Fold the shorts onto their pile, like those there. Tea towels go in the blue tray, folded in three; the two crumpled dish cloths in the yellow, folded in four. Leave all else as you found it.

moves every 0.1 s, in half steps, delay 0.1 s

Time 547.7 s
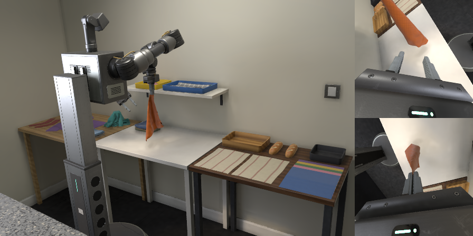C517 R454613779498600502563500578002e496523738 L416643805565565461424554463050e320564849

R500494500496498496500 L503528492466480495500
R500494500496498496500e478478509 L503528492464480496500
R502494499496496493500e475472508 L503530492466480495500
R500494500496496496500 L501528493467480497500
R500496500496498496500e483482506 L501530493467480497500
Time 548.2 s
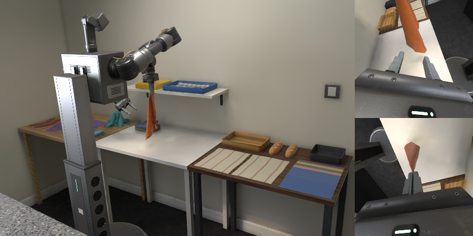C517 R454612779503600498562500579002e492519740 L416650803575550456435542437050e315576846

R500496500496498496500e482486509 L502528495467480497500
R500496500497498495500 L504528494469482496500
R500496500497498495500 L502526495470482495500
R502496499 L502526495471482497500
R502496499498498496500 L500526496474484497500
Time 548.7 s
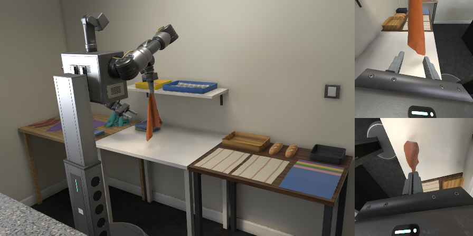C517 R454611779507600495560500580002e488516742 L417657801583535457448524418050e313588842

R500496500496498497500 L503522496476486497500
R500496500496498497500 L502520495478486496500
R500498500498500496500 L501518497480488497500
R500498500498500496500 L499518498483488497500
L502514499486492498500
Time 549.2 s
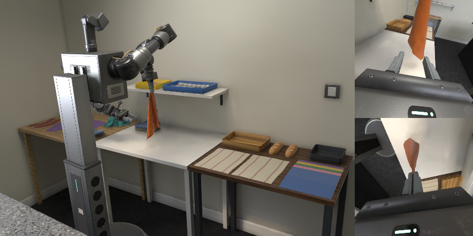C517 R455610779510599493559500580002e485515743 L417663801589525461459507409050e312598837

R500498500499498498500e488484499 L501510497488494499500
L502504499
L499502498498498501500
R499498498
hold
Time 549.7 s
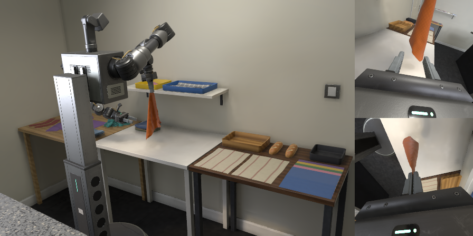C517 R455610779511599492559500581002e483513743 L417665800591521464463500407050e312602835

hold
hold
hold
R502500499 L502500499
hold
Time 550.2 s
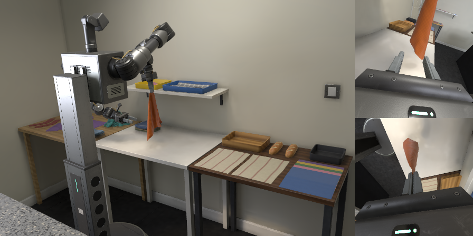C517 R455610779511599492559500581002e483513743 L417665800591521464463500407050e312602835

hold
hold
hold
hold
hold
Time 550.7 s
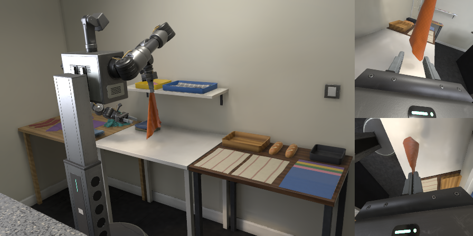C517 R455610779511599492559500581002e483513743 L417665800591521464463500407050e312602835

hold
hold
hold
hold
hold
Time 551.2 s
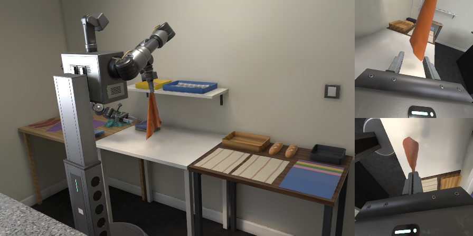C517 R455610779511599492559500581002e483513743 L417665800591521464463500407050e312602835

hold
hold
hold
hold
hold
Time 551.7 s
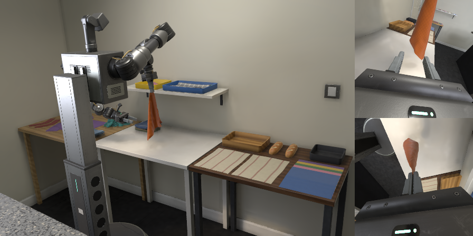C517 R455610779511599492559500581002e483513743 L417665800591521464463500407050e312602835

hold
hold
hold
hold
hold
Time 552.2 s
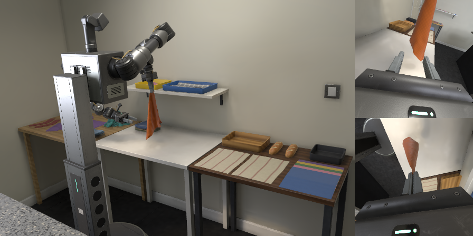C517 R455610779511599492559500581002e483513743 L417665800591521464463500407050e312602835

hold
hold
R500500500500494500500
R500500500500488500500
R499500498499480498500
R499498498499476498500
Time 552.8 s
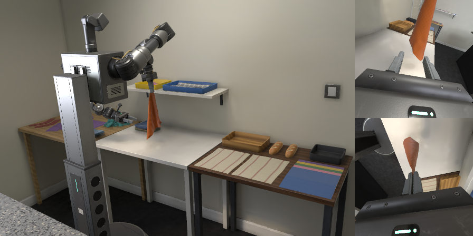C517 R455610779511599493556500583002e483513743 L417665800591521464463500407050e312602835

R499498498499474498500
R499500498499472498500
R499500498500468496500
R499500498500464496500
R499500498498464496500
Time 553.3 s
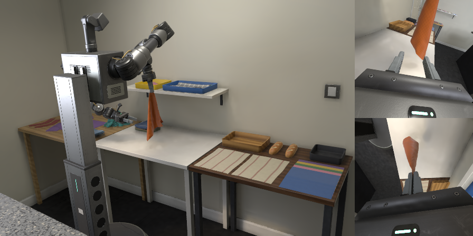C517 R455610779515599495536499593002e482511743 L417665800591521464463500407050e312602835

R499500498499464498500
R499500498499462498500
R500500500501462497500
R499500498500462496500e490486498
R497500499500462496500
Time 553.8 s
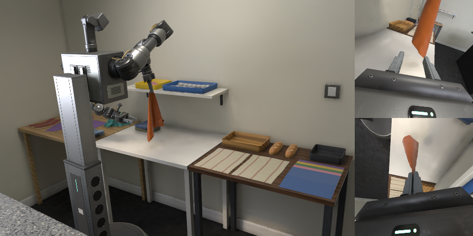C517 R454610779518598500504499600002e481510743 L417665800591521464463500407050e312602835

R497498499498464496500
R497500499499466498500
R500500500501468497500
R500500500501468497500
R500498500503468496500
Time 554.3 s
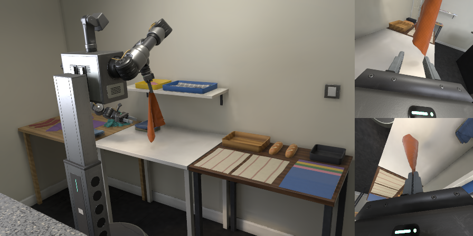C517 R454610779520598505475500597002e479508743 L417665800591521464463500407050e312602835

R499498498504468498500
R497500499504468498500
R497500499503468496500
R499500498503468496500e501492493
R500500500503468496500
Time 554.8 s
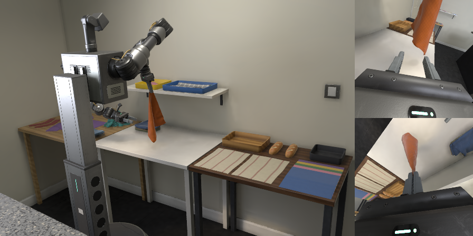C517 R454610779520597513449499586002e481507741 L417665800591521464463500407050e312602835

R499500498501468497500
R499500498503468496500
R499500498504468498500
R497500499504468498500
R497500499503468496500
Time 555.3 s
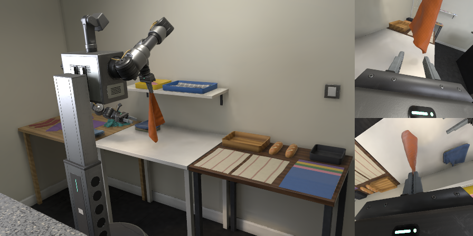C517 R453610779518596520428499569002e482506739 L417665800591521464463500407050e312602835

R499500498503468496500
R500498500503468496500
R500498500502468499500
R498500501504466498500e518500487
R498500501504466500500
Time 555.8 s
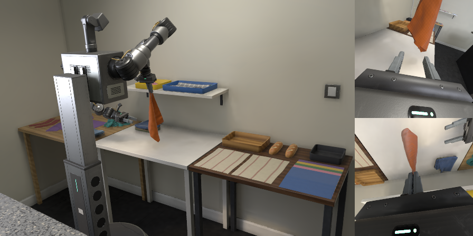C517 R453610779514595527412500547002e486506737 L417665800591521464463500407050e312602835

R498500501506464499500
R497500499504464500500
R497500499506462499500
R498500501507460501500
R498500501507460501500
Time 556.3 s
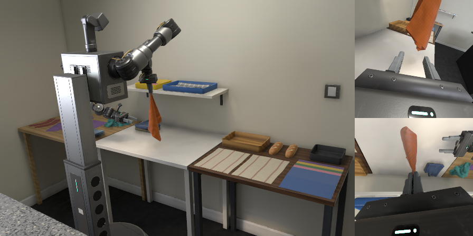C517 R452610779505594534402499519002e493509732 L417665800591521464463500407050e312602835

R497498499505462502500
R497500499504462500500e531514473
R497500499504464500500
R497500499504466500500
R497498499504468500500
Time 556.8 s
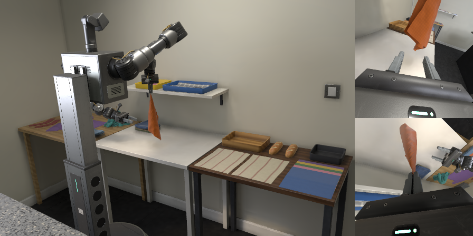C517 R452610779493592538401499486002e502513726 L417665800591521464463500407050e312602835

R497500499504472500500
R499500498504476500500
R499500498503480501500
R497498499503484501500
hold
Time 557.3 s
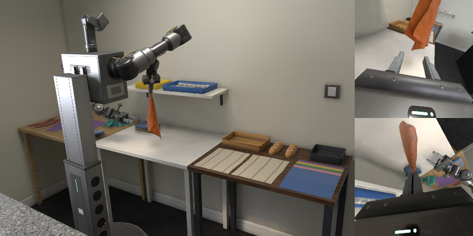C517 R452610779484591539407499464002e507517721 L417665800591521464463500407050e312602835

R500500500500496500500
hold
hold
hold
hold
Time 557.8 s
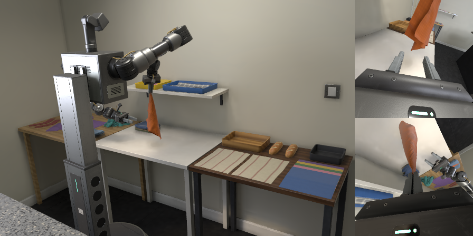C517 R451610779483591538408499460002e508518720 L417665800591521464463500407050e312602835

hold
hold
hold
hold
R500500500500494500500 L503496496500502500484
R501500502500486500500 L506494495501504502500
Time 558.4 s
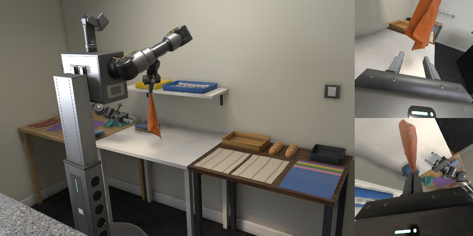C517 R451610779483591538408499460002e508518720 L417665800591521464463500407050e312602835

R502500504500478500500 L510490493502506504500
R504500504502474499500 L513490491503508505500
R504500504502470499500 L515486490504510507500
R505500506500468500500 L517486489504512507500e526474520
R504500507500464500500 L517484489505512509500
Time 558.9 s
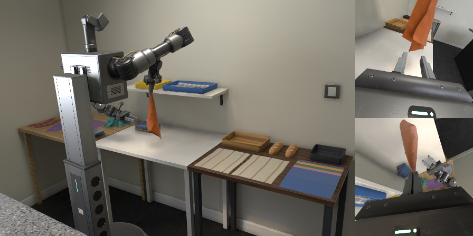C517 R452610779477591535417500444002e510520718 L420663799588525460458500409034e315599837

R504500507500462500500e503502496 L517484489505512509500
R505500506500462500500 L517482489505512509500
R505498506500462500500 L517482489505514506500
R504498504500464500500 L517484489505512506500
R504500504500466500500 L515486490504512507500
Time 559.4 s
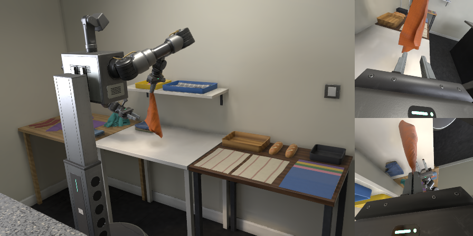C517 R453610781467591526438500421002e511521717 L424659796582532452449500414034e321593841

R504500504500470500500 L513488491504510507500
R503500505500472500500 L512488492503510505500
R502500504500478500500 L510490493503508505500
R501500502500484500500 L506492495502506504500
R502498499500490500500 L503496496
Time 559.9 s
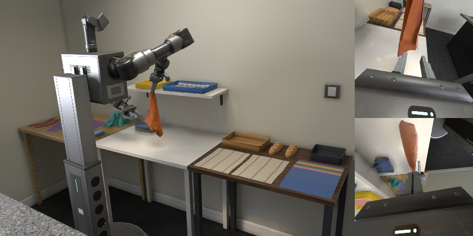C517 R454610782461591517460500408002e510522720 L427656794575538446442500419034e327589844

hold
hold
R500500500
hold
hold
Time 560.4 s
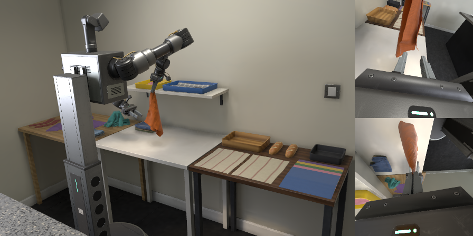C517 R454610782461591515464500407002e510522720 L428655794574539445441500419034e327588844

hold
hold
hold
hold
hold
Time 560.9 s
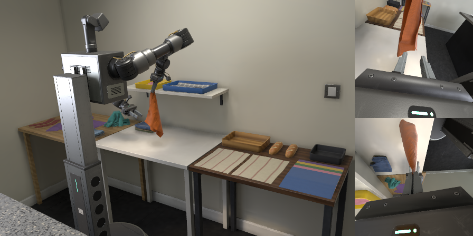C517 R454610782461591515464500407002e510522720 L428655794574539445441500419034e327588844

hold
hold
hold
hold
hold
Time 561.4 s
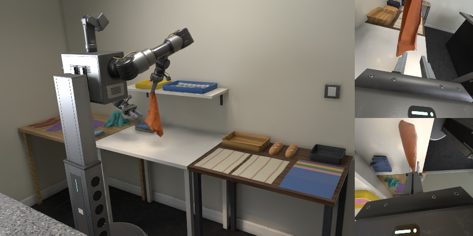C517 R454610782461591515464500407002e510522720 L428655794574539445441500419034e327588844

hold
hold
hold
hold
L506502490500500500495
L512504483
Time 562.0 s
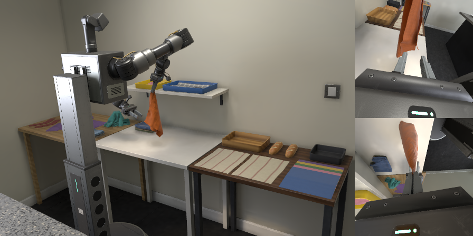C517 R454610782461591515464500407002e510522720 L428655794574539445441500419034e327588844

L518506473
L520506469501500502500
L522508469
L524508472
L524510477e530512494
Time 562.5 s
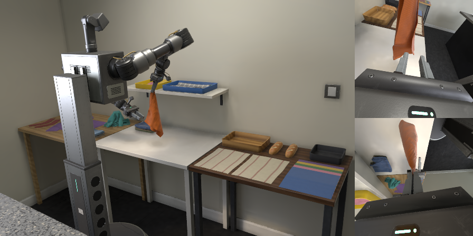C517 R454610782461591515464500407002e510522720 L432657787574539445441500419029e332591843

L524510481e530512494
L522512482e528512493
L522514482
L520510486
L514508488
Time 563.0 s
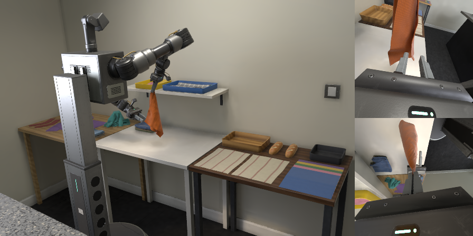C517 R454610782461591515464500407002e510522720 L438660782574539445441500419029e339595841

hold
L504502498
hold
L500500500500500500471
hold
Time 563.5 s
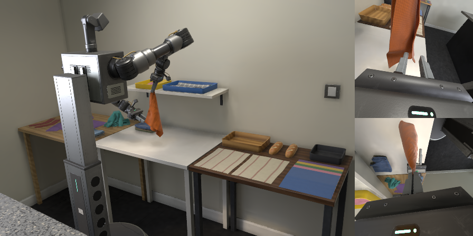C517 R454610782461591515464500407002e510522720 L440661781574539445441500419029e341596840

hold
hold
hold
hold
hold
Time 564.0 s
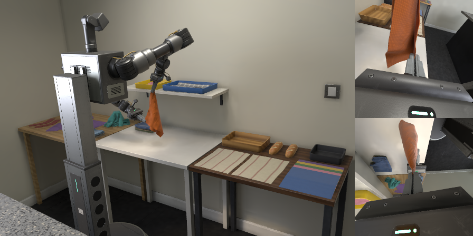C517 R454610782461591515464500407002e510522720 L440661781574539445441500419002e341596840

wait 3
R499500498500506500500
R499500498499514498500
R500502496499520498500 L497498499503500501500
R502502495499524498500
R502502495499528498500 L497498499504500503500
R502502495496532497500 L497500499
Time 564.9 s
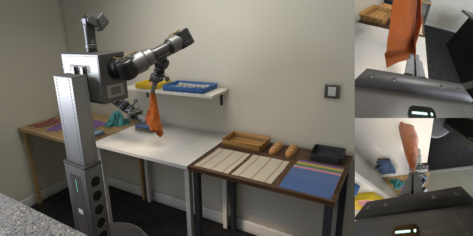C517 R454610782464591519453500412002e511522719 L439660781574540446441500419002e341595841

R502502495496536497500e496492500 L498498501502500504500
R502502495496538497500 L496498500502500504500
R501502493498538496500 L496498500504500503500
R503504492498540496500
R503504492496540497500 L498498501504502503500
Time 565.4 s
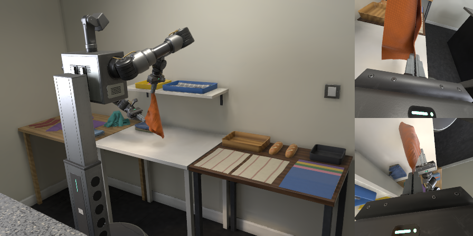C517 R455611780473592527429499430002e511521718 L439660781573543447441501419002e341594841

R503502492496538497500 L497498499
R503502492496538497500 L496498500504500503500
R503502492496536497500e482482513 L496500500504500503500
R502502490496536497500 L496498500504500504500
R503502492495534498500 L496498500
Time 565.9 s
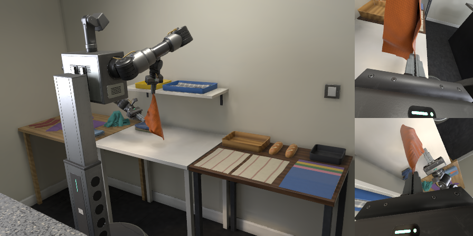C517 R456611779484594531410499456002e508518721 L438660781572546448440502420002e341593842

R504504489495534498500 L496498500502500504500
R504504491495532498500 L496498502504500503500
R504504491496532500500 L497498499504502504500
R503504492494532501500 L496498500504502504500
R504504489494532501500 L496498500504500504500
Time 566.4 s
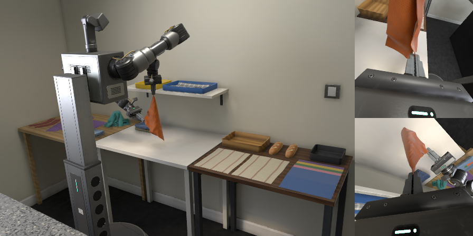C517 R456612776494595530401499484002e504515724 L437659781570550449440502420002e342591843

R504504489495534498500 L496498500504500504500
R504504489495534498500e478484518 L496498500504500504500
R501504488496532500500e478486518 L495496498504502504500
R504504489494532501500e482490513 L496498500504502504500
R504504489496532500500e483492515 L496498500504500504500
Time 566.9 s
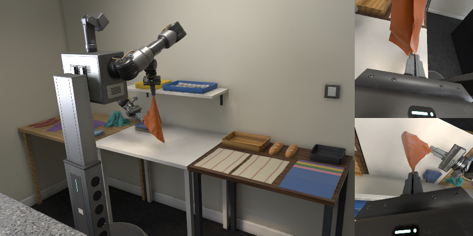C517 R457613774502596527401499512002e499513728 L436659781568554450439503421002e343588844

R505506488496534500500e483494515 L496498500504500504500
R504506487496534500500 L496496500505500506500
R504506485494532501500 L495496498505502506500
R504506485495532503500 L495496498507502505500
R504506485495532503500 L496496500507502505500
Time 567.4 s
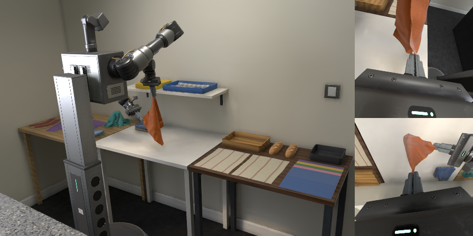C517 R458615771508597521408500539002e496511732 L435658781565559452439503421002e344585845

R504506487496532504500 L493496499505500506500
R504506487497532504500 L493496499505500506500
R505508484497534504500 L493496499507502505500
R504508482496534502500 L493496499508502507500
R504508482495532503500 L493496499508502507500
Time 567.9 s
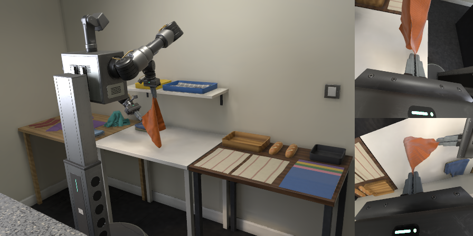C517 R459616767510598515422499562002e495512733 L433657781562565455438505422002e346582846

R505508484496532504500e500500500 L493496499506500508500e518478504
R505510484496532504500 L494494501508500507500
R504510482497534504500 L495494498508502507500
R504510482497532504500 L495494498508502507500
R506510481496532504500 L494494496507502510500
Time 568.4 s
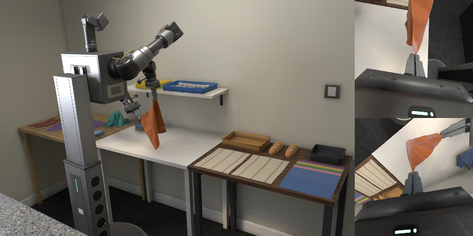C517 R460619763511599509442499582002e495513733 L432656781557571459437506423002e349577846

R505512479496534504500 L495492498509502509500
R505512479497534504500 L495492498509502509500
R504512478499534503500 L495492498509502509500
R504512478500534504500 L494492496509502509500
R504514478500534504500 L494490496510502511500
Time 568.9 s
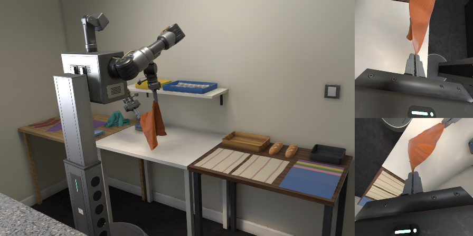C517 R462621759509600504468500595002e498516732 L430654781551578463435507424002e355571846

R504516478498534505500e515510490 L494490496512502510500
R506518477498534505500 L494488496512502510500
R505518475500534504500 L493488495512502510500
R503518476500534504500 L495486498513500512500
R503518476500534504500 L494488496511502512500
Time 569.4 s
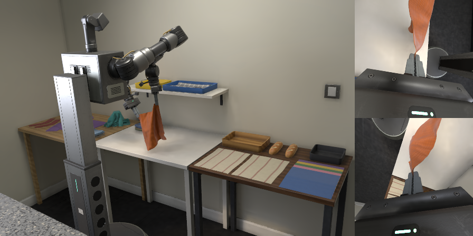C517 R463626753506600501496499600002e502519729 L428652780544585470434508426002e363564845

R503518476500534504500 L494486496511502512500
R503518476500534504500 L494486496511502512500
R502518477500534504500 L494486496513502512500
R502520477502534504500 L494486496513502512500e548458476
R500522478504534500500 L493486495513502512500e547458474
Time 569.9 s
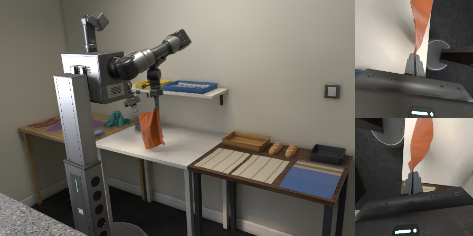C517 R464630747502600500525500597002e507524726 L427649780534591478432508427002e374555842

R499524476506536499500 L495484494513502512500e550456470
R499524476507536501500 L496482493513502512500e554452464
R499524476507536501500 L498482492513502513500e553454462
R499524476507536501500 L498482492513502513500e548460462
R500522478506532499500 L498482492513502512500e544464462
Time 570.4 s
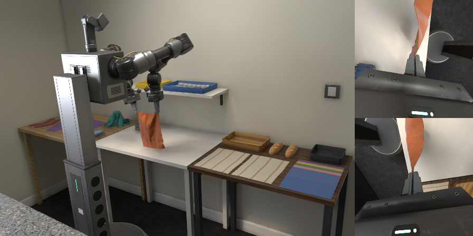C517 R464636741502600504553495585002e510530725 L426645778525596488430509429002e386544834

R499520480506530499500 L499484494510502511500
R499518485504524500500 L497488495509502509500
R499512489504518500500 L498490496507502505500
R499506494502510499500
L500498500501500502500
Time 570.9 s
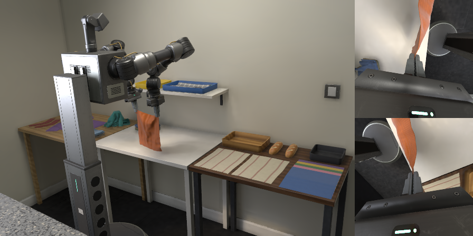C517 R464641737503600509571492570002e511535726 L425641777517598496428509431002e395537826

hold
hold
hold
hold
hold
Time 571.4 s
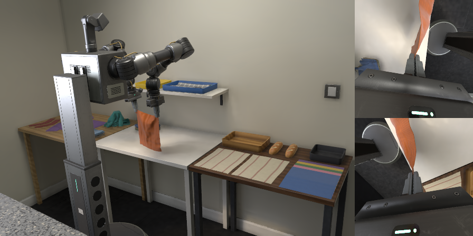C517 R464641737504600508572491569002e510535727 L425641777516599496428509431002e395537826

hold
R500500500
hold
hold
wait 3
R503508501 L501508502
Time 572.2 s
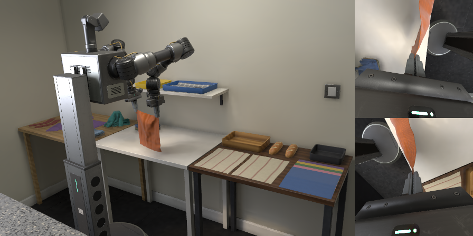C517 R464641737504600509572491569002e510536726 L425641777516599496428509431002e395537826

R506518504 L503518505
R509530504 L506530508
R510534506499500503500e520550481 L507534510498502501500
R511534508e520550478 L507534510
R513528509e520538477 L508528512498500501500
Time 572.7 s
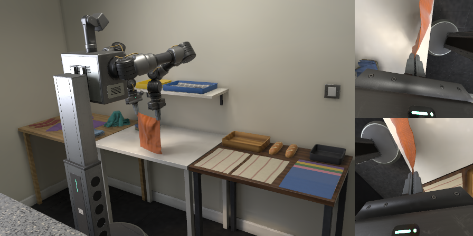C517 R465647738503600508572492569002e513542725 L427647778515599495428508431002e395542827

R514520511498500501500 L511522512498500501500
R515514512 L513514516
R518512518499500503500 L517512520499500503500
R522510520499500503500 L522510522497500504500
R525508523497500504500 L525508523
